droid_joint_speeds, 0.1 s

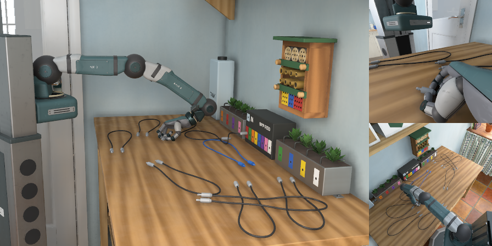R joints 33 81 44 111 -124, 424 -282 -3, -68 -15 -72, -26 96 4, 2, tips 19 35 106, 18 59 107, 7 44 67. Torso joints 649. Base. Camera -734 -1617 479, 67 71 -22, 73 -69 2

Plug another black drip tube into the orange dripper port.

[0.00, -0.02, 0.04, -0.02, 0.00, 1.00, 0.010, 0.085, -0.055, 0.015, -0.076, -0.055, 0.000, 0.000, 0.000, 0.000, 0.000, 0.000, 0.00]
